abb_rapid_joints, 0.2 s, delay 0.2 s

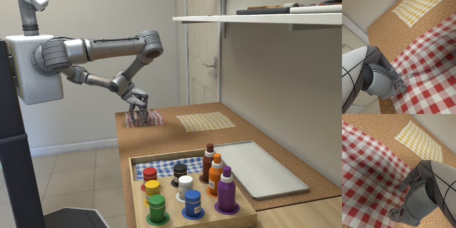R joints 90 32 -107 110 -126 77 -47, 505 -73 30, -8 3 -100, 90 -42 -9, 25, tips 15 26 134, 15 87 136, 7 47 80, -10 44 72. L joints 45 42 -66 111 29 -64 54, 620 95 25, -2 1 -100, -91 42 2, 0, tips 18 -47 134, 17 -60 137, 7 -48 68, -11 -47 60. Torso joints 734. Base. Camera -192 -1450 568, 52 79 -32, 82 -56 -4
T_ROB_R: MoveAbsJ [89.7,32.3,-106.9,110.1,-126.1,77.1,-47.2], vmax, fine, tool0;
T_ROB_R: g_MoveTo 24.7;
T_ROB_R: Set_thumb [14.6,26.2,133.9];
T_ROB_R: Set_index [14.8,87.3,136.0];
T_ROB_R: Set_middle [6.8,46.9,80.4];
T_ROB_R: Set_ring [-10.5,43.6,71.6];
T_ROB_L: MoveAbsJ [44.8,42.5,-65.8,110.7,28.6,-64.5,54.3], vmax, fine, tool0;
T_ROB_L: g_MoveTo 0.0;
T_ROB_L: Set_thumb [18.0,-47.3,134.5];
T_ROB_L: Set_index [17.2,-60.2,136.8];
T_ROB_L: Set_middle [7.0,-48.5,67.8];
T_ROB_L: Set_ring [-10.7,-47.0,60.2];
Set_torso [733.7];
Set_base [0.0,0.0,0.0];

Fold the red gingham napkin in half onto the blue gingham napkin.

T_ROB_R: MoveAbsJ [90.5,31.6,-106.3,112.2,-125.9,79.2,-45.1], vmax, fine, tool0;
T_ROB_R: g_MoveTo 30.0;
T_ROB_R: Set_thumb [13.6,19.3,134.1];
T_ROB_R: Set_index [16.3,82.6,135.5];
T_ROB_R: Set_middle [6.8,47.0,80.6];
T_ROB_R: Set_ring [-11.5,43.6,71.6];
T_ROB_L: MoveAbsJ [44.8,42.4,-65.8,110.6,28.6,-64.5,54.3], vmax, fine, tool0;
T_ROB_L: Set_thumb [22.1,-79.8,117.7];
T_ROB_L: Set_index [24.8,-23.7,118.2];
T_ROB_L: Set_middle [7.0,-47.7,68.2];
T_ROB_L: Set_ring [-10.7,-46.3,60.5];
Set_base [-0.1,0.1,0.0];
